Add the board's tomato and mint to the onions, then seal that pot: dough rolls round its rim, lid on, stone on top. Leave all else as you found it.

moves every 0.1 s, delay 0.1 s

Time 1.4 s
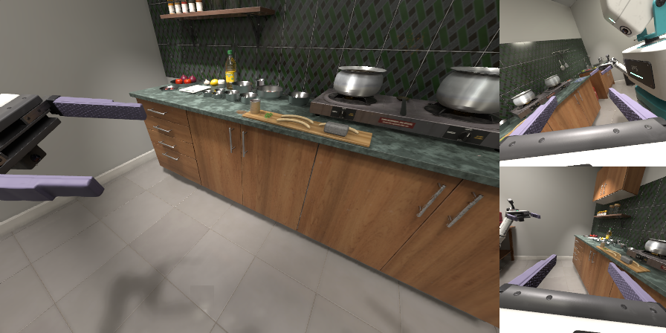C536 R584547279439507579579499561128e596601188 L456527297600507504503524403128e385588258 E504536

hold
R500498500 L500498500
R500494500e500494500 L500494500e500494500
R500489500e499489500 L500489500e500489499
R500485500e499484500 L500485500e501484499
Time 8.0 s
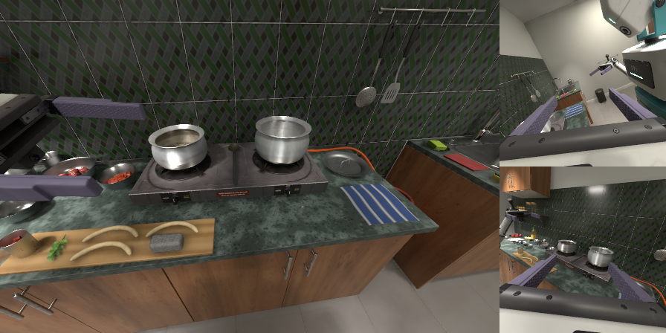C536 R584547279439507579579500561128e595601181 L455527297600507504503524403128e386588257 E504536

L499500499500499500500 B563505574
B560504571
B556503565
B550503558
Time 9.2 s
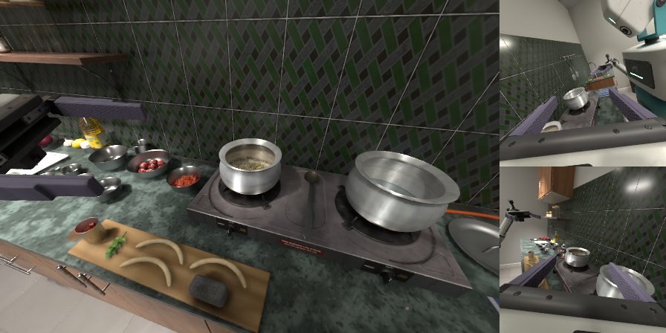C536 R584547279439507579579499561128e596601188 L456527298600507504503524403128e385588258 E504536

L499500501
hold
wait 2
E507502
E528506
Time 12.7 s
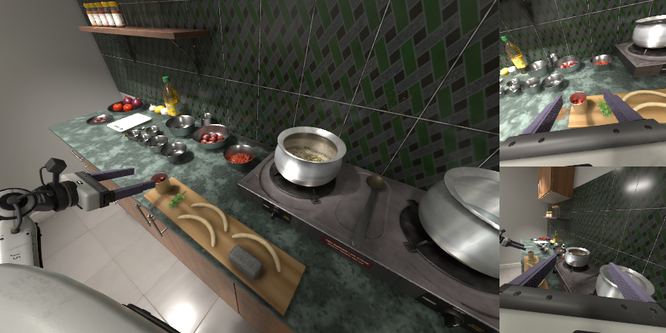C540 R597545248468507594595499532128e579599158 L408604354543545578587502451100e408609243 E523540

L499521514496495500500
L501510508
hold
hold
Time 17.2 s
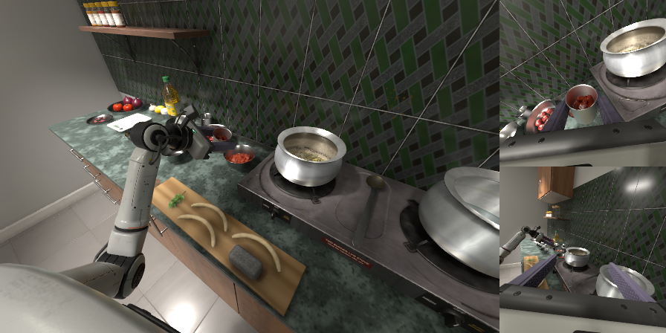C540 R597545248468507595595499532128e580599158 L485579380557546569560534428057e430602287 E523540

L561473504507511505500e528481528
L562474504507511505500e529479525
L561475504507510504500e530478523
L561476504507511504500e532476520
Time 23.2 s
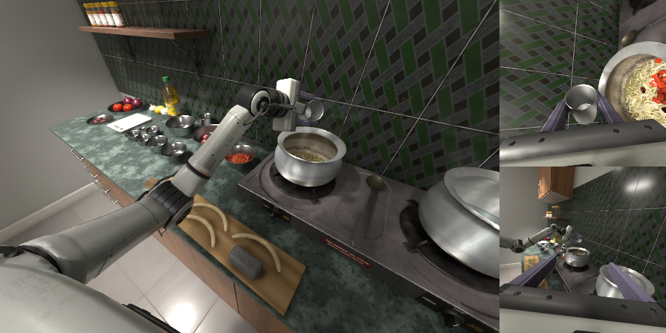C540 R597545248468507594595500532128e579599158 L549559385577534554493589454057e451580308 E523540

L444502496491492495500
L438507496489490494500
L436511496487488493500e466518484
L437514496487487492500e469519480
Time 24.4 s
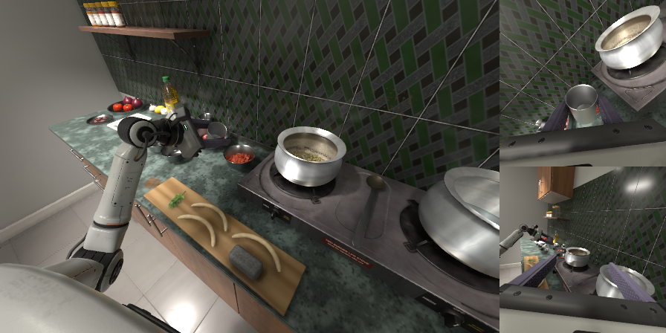C540 R597545248468507594595500532128e579599158 L471578379557543570552548429057e414601281 E523540

L442533496488484489500e494512469
L444536496489484489500e497511470
L445537496490485489500e500510472
L446539496491485489500
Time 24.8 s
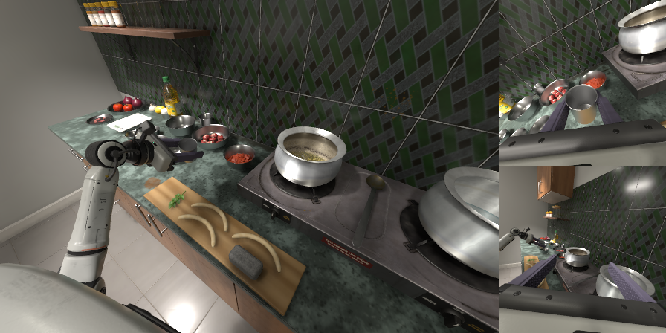C540 R597545248468507594595500532128e579599158 L446592377548546575574525437057e411607267 E523540

L449541496491486490500
L454542497493488491500
L460541497494490493500
L470535497496493496500e505503490
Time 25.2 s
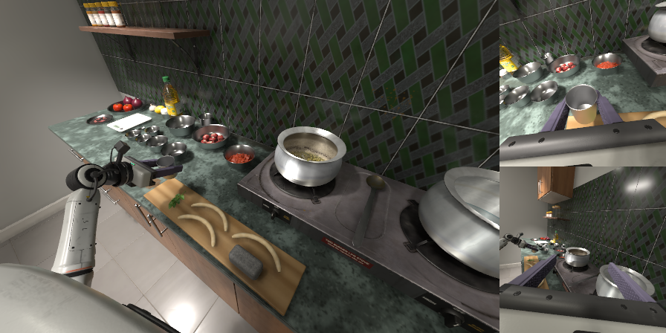C540 R597545248468507594595499532128e580599158 L424610375540549578587505452057e411609257 E523540

L481528498
L491522499
L497517500
L500512500
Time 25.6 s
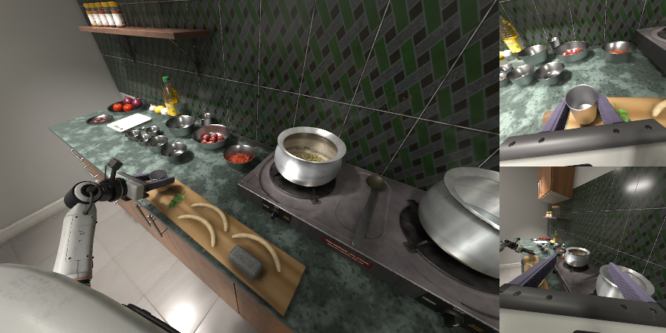C540 R597545248468507594595499532128e579599158 L414623374537550578590500457057e412610253 E523540

L501508500
hold
L500501500500500500533
hold
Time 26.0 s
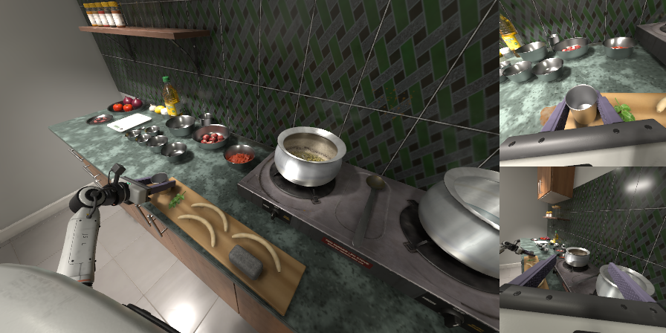C540 R597545248468507594595499532128e579599158 L414627375537550578590500457057e413611253 E523540

hold
hold
hold
hold
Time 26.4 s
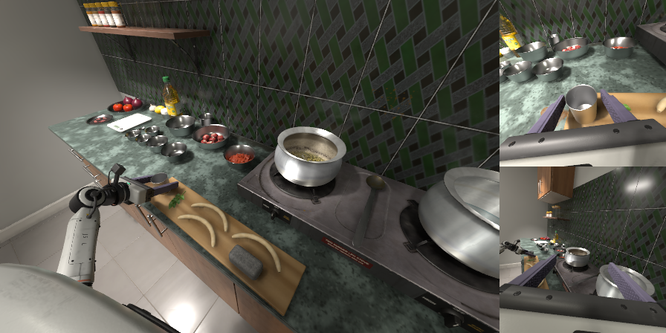C540 R597545248468507594595499532128e579599158 L414627375537550578590500457090e413611253 E523540

hold
hold
L498491496
L496479491500500500460
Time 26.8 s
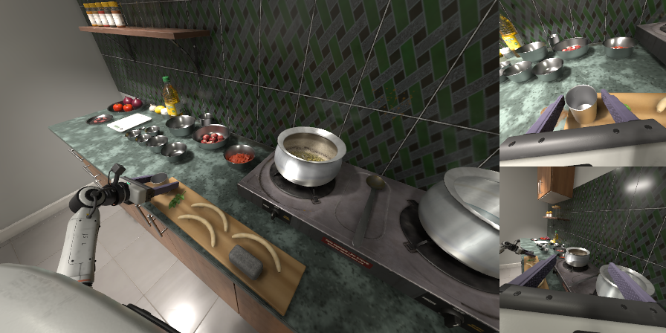C540 R597545248468507594595499532128e579599158 L414626374537550578590500457090e413611252 E523540

L494467484499499500460e492498495
L497461479497500501460e489497495
L513469473490500504460e486495499
L530483469483498507463e486493506
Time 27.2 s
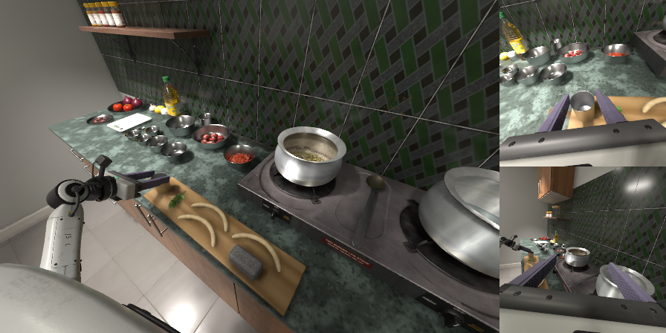C540 R597545248468507594595500532128e579599158 L412614368536552578591500458057e409610251 E523540

L536497473481497509500e490493514
L534506480482498508500
L524512490487499505500
L514512498492500503500
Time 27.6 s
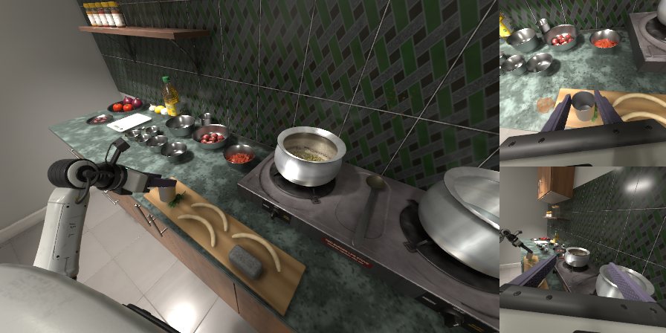C540 R597545248468507594595499532128e579599158 L427611356525575561592501461056e405606257 E523540

L508511499
L504509499497500499500
hold
hold
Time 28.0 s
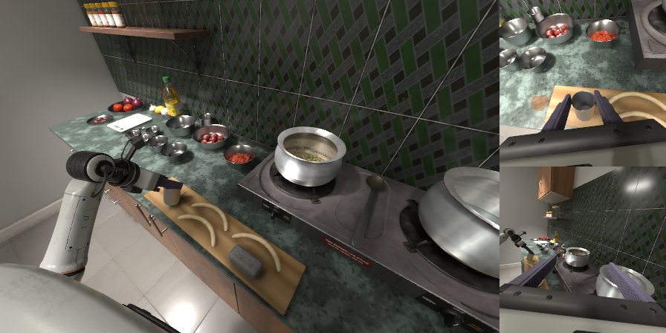C540 R597545248468507594595499532128e579599159 L429612357522578559592502462056e404606259 E523540

L502501499
L500494501
L495489505502501498500
L490487509507501497500
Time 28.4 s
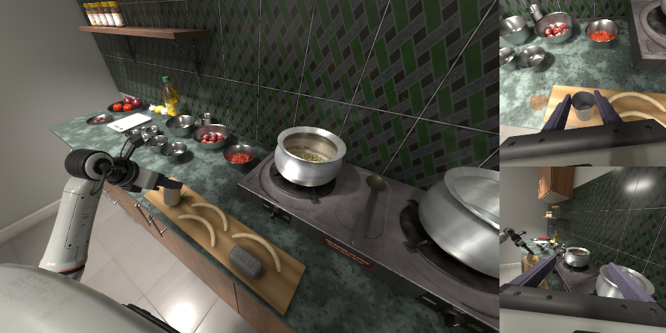C540 R597545248468507594595500532128e579599158 L429611356523579557592500462056e404605260 E523540

L486491511510502495500
L481495513513502494500e508507483
L478498515515502494500
L477500516515501494500
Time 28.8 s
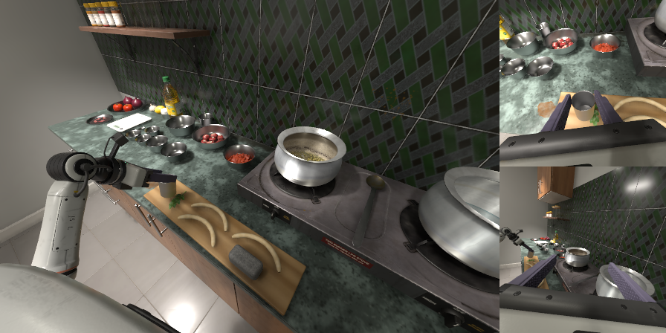C540 R597545248468507594595499532128e580599158 L423607361530568566591499459056e405607256 E523540

L478504515511500496500
L480508514507500498500
L486511511504500499500
L492512506
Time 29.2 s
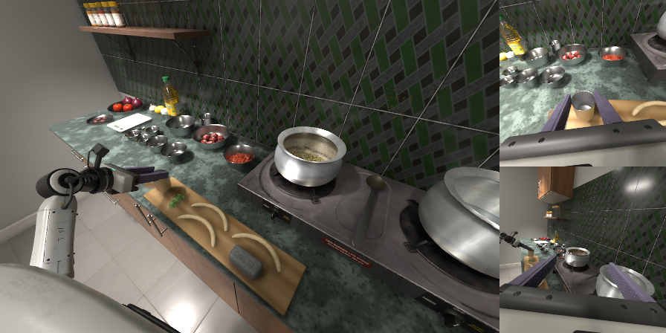C540 R597545248468507594595499532128e580599158 L414609367536554576591500458056e407608252 E523540

L497511502500500500500
L499509500
L500507500
hold
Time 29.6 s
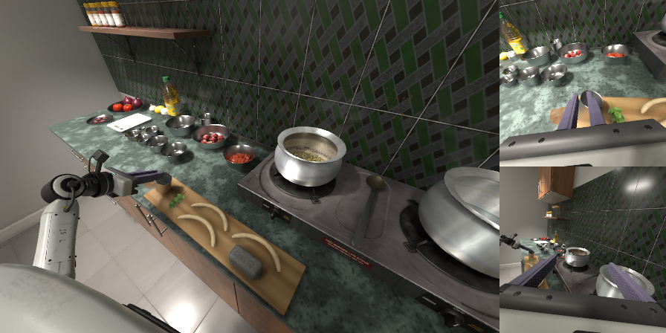C540 R597545248468507594595499532128e579599158 L411614369536553577590500457020e407609252 E523540

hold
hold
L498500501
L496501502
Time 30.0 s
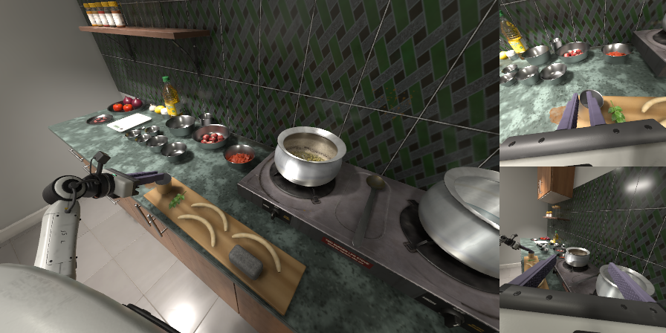C540 R597545248468507594595499532128e579599158 L412614369536553577590500457020e408609252 E523540

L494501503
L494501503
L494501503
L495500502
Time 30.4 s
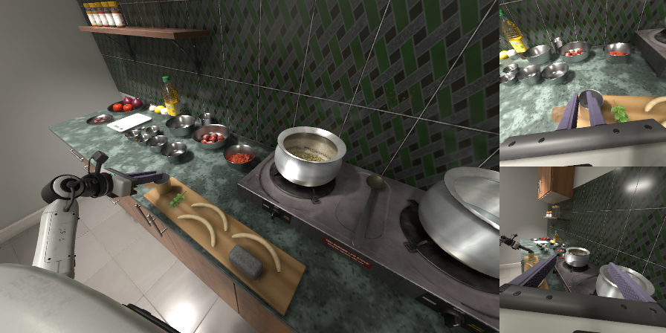C540 R597545248468507594595499532128e579599158 L409615370536553577590500457020e407608253 E523540

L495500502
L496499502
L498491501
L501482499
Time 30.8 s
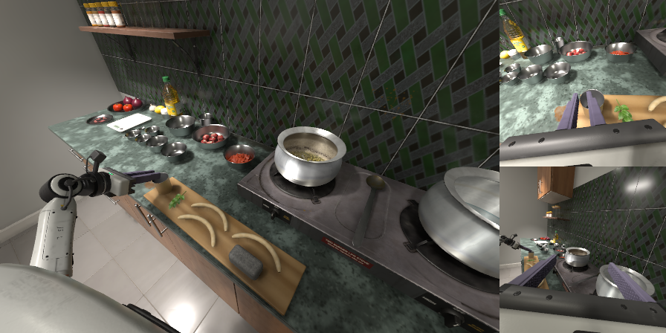C540 R597545248468507594595499532128e579599158 L407615371536553577590500457020e405607254 E523540

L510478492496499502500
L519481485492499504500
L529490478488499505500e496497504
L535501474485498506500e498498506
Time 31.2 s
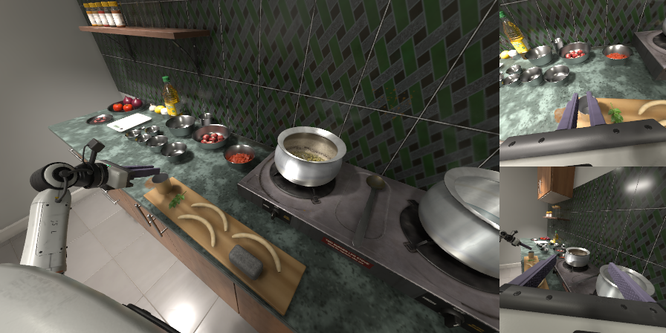C540 R597545248468507594595499532128e579599158 L411607368534558574591500458020e402606255 E523540

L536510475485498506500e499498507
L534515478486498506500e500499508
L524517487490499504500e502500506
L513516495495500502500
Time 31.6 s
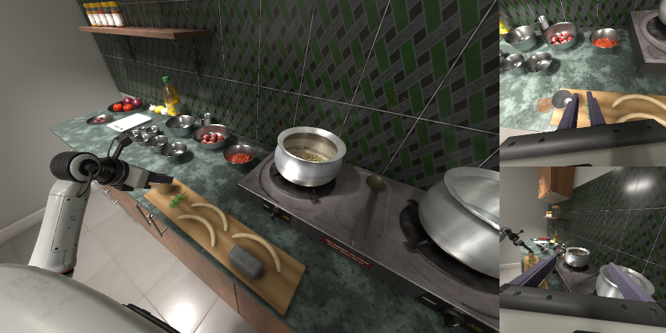C540 R597545248468507594595499532128e579599158 L427610357525576560592500462020e402605258 E523540

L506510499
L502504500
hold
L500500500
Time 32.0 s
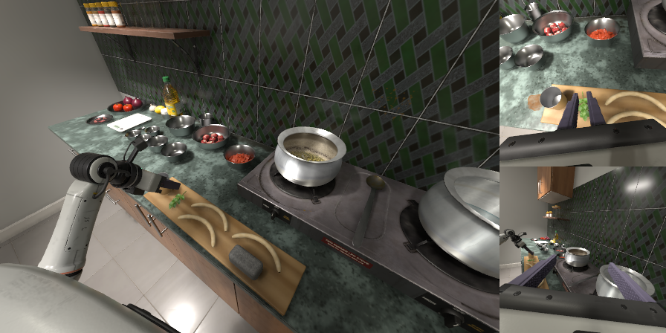C540 R597545248468507594595499532128e579599158 L430614356523579557592500462020e403605258 E523540

L500501501
L501506504
L502513507
L503520512500501500500
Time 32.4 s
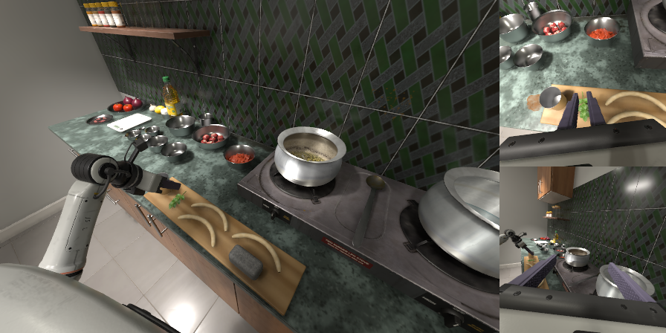C540 R597545248468507594595499532128e579599158 L430616357523579557592500462020e403606258 E523540

L504526515500502500500
L504525514
L504520511
L503515508e508504501
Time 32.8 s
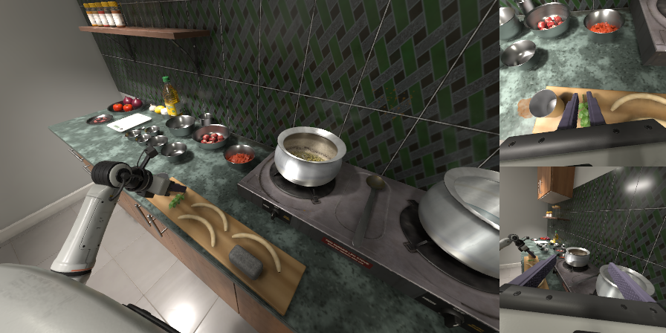C540 R597545248468507594595499532128e579599158 L432627363525579556592500460020e406607258 E523540

L503511506
L502508504
L501505503
L501503501
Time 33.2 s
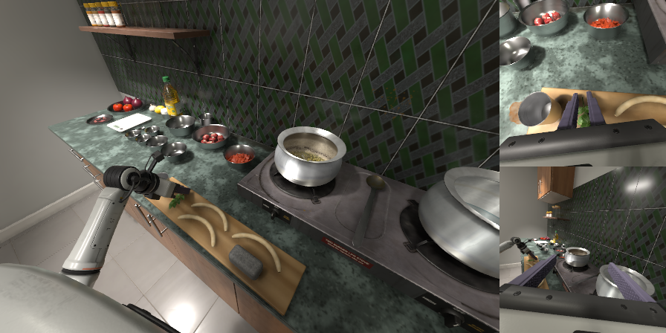C540 R597545248468507594595500532128e579599158 L433631365525579556592500460020e407607259 E523540

hold
hold
L500500500500500500480
hold
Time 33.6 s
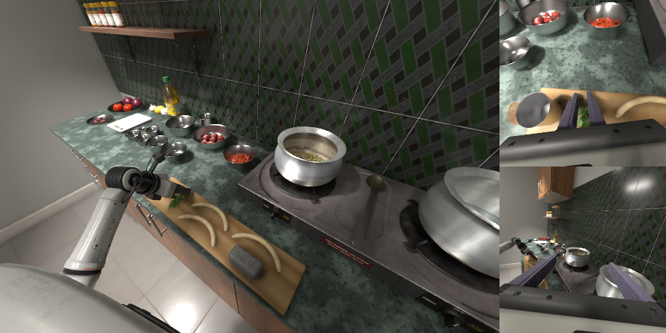C540 R597545248468507594595499532128e579599158 L433632365525579557592500460020e408607259 E523540

hold
hold
hold
hold
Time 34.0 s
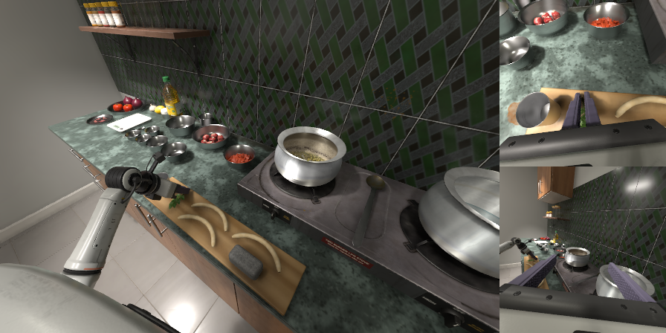C540 R597545248468507594595499532128e579599158 L434632365525579557592500460002e408608259 E523540

hold
hold
L500491500
L501480500
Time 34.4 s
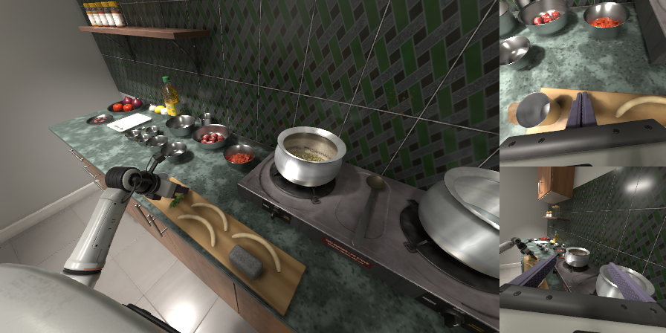C540 R597545248468507594595499532128e579599158 L433632365525579557592500460001e408607259 E523540

L505467501
L511457502
L518448503
L523442503499501500500e490477541
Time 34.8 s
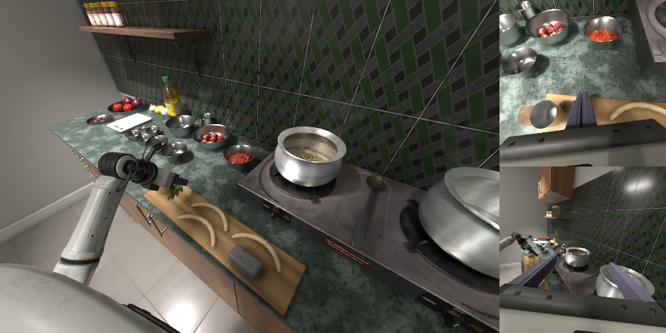C540 R597545248468507594595499532128e580599158 L436618366524579557592500460001e406605265 E523540

L529441504500503500500e477463545
L533444504500504499500e476456545
L537448504499504499500e488454546
L541449505500504499500e498452545
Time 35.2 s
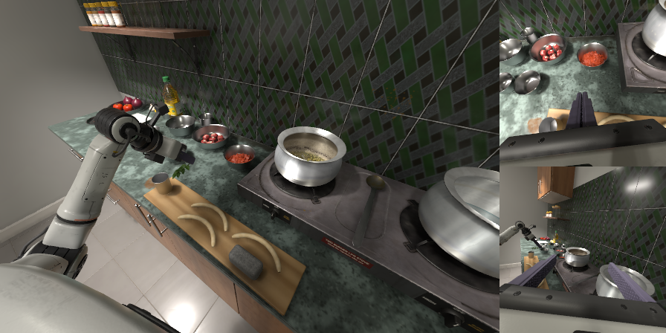C540 R597545248468507594595499532128e580599158 L450590368526579556590500457001e398585290 E523540

L545452506500504499500e508454543
L549456506500505499500e518458540
L553460507500506499500e527461537
L557464507500506499500e536466533
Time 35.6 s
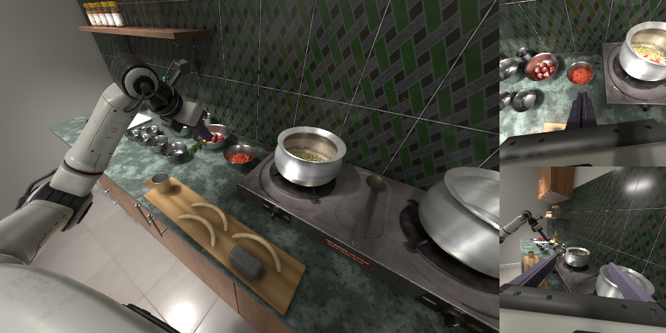C540 R597545248468507595595499532128e579599158 L467572370529579554588501452001e402570304 E523540

L560468507500506499500e540468528
L562472508501507499500e545472523
L563476508501507499500
L565481508500507499500
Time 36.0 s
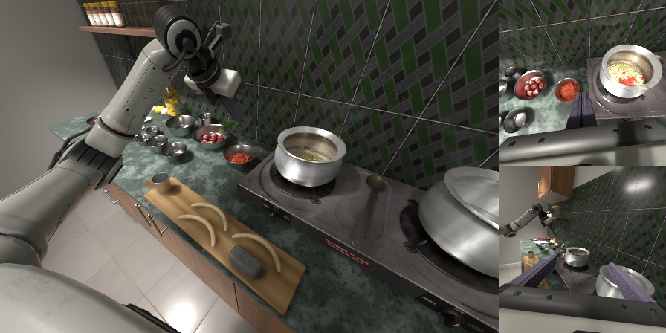C540 R597545248468507595595499532128e580599158 L495556373534579551583500444001e425553319 E523540

L567485508501507499500
L567490508501507499500
L568496508501507499500
L568501508501507499500
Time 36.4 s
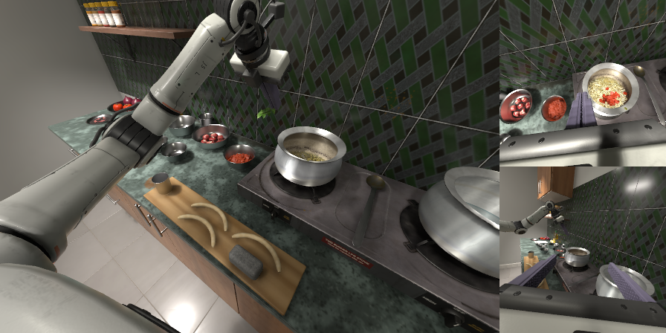C540 R597545248468507595595499532128e580599158 L520550376538580547578500437001e442546321 E523540

L567508508501507499500
L562515508501506499500
L547521506501504499500
L531525503
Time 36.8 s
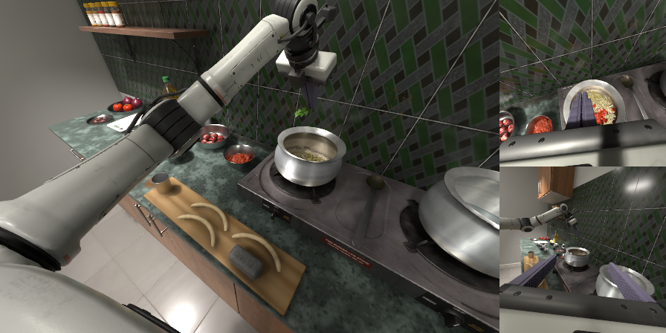C540 R597545248468507595595499532128e579599158 L548553380542580544572500430001e464538317 E523540

L516532502
L506540501e498530499
L501548501
L501550500
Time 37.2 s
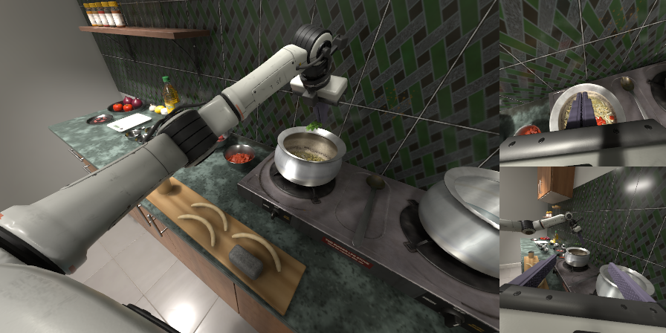C540 R597545248468507594595499532128e580599158 L556567381543579544571500429001e469544315 E523540

L501540499
L500527499
L500513500
L500504500
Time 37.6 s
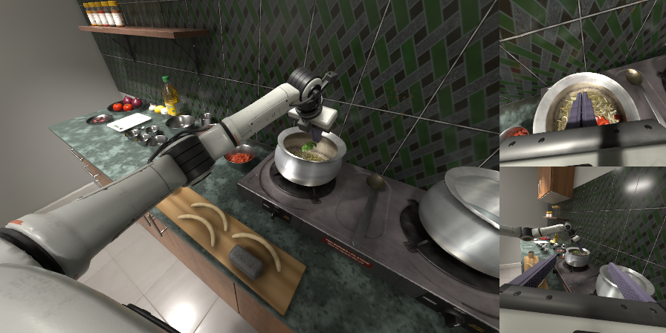C540 R597545248468507594595499532128e580599158 L556584381543579544571500429001e466555314 E523540

hold
hold
L500500500500501500529
hold
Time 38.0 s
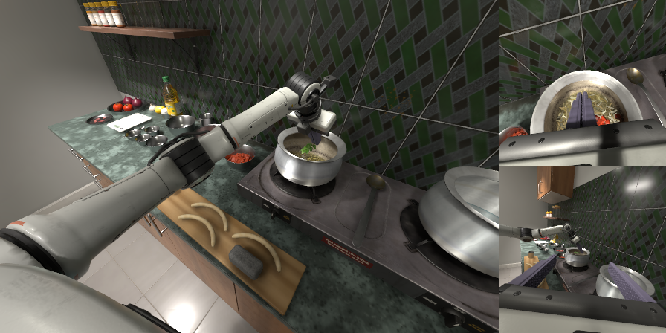C540 R597545248468507594595499532128e580599158 L556585381543579544571500429001e466555314 E523540

hold
hold
hold
hold
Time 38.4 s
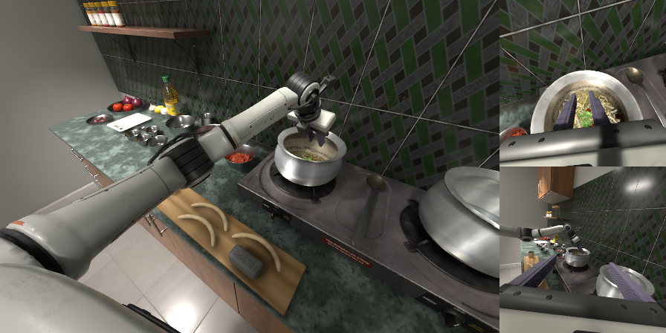C540 R597545248468507594595499532128e580599158 L556585381544579543570500429030e466555314 E523540

hold
hold
hold
hold
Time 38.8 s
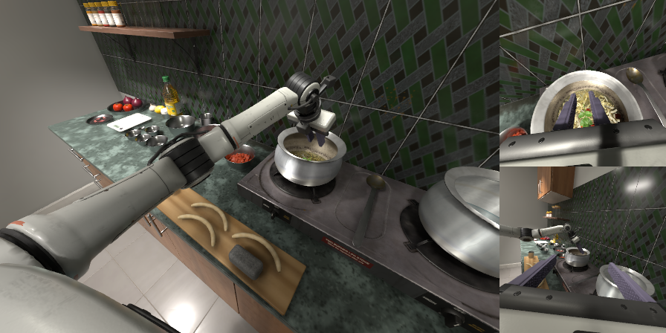C540 R597545248468507594595499532128e580599158 L556585381544579543570500429030e466555314 E523540

hold
hold
hold
hold
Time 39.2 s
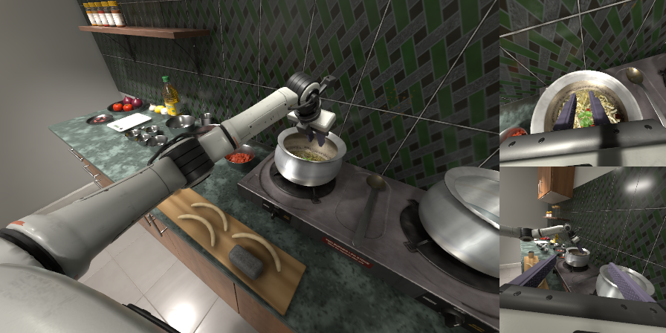C540 R597545248468507594595499532128e580599158 L556585381544579543570500429030e466555315 E523540

hold
hold
hold
hold
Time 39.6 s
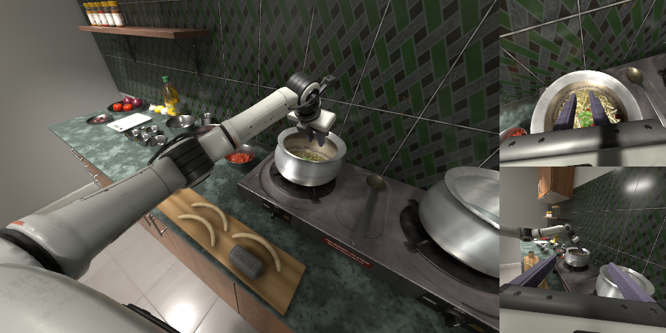C540 R597545248468507594595499532128e580599158 L556585381544579543570500429030e466555315 E523540

hold
hold
L500489500
L500476500
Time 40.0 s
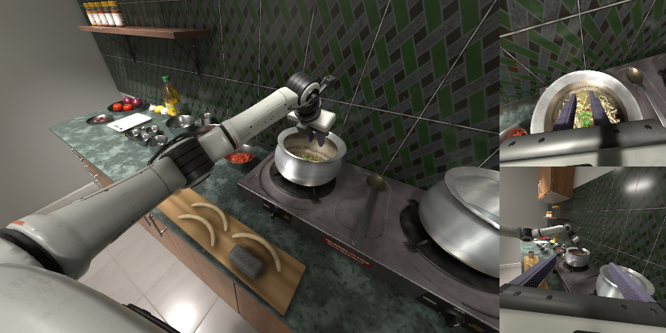C540 R597545248468507594595499532128e580599158 L556585381544579543570500429030e466555315 E523540

L500461499
L497452498500498500500
L490455492500491500500
L482467484500484500500
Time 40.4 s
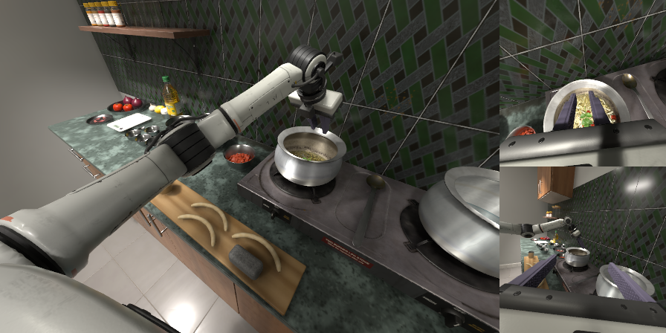C540 R597545248468507594595499532128e580599158 L555567380543579545572500431030e467544316 E523540

L473481476500477500500
L465491471500472500500e487502504
L460502467499470500500e483494506
L458509466499469500500e482488506
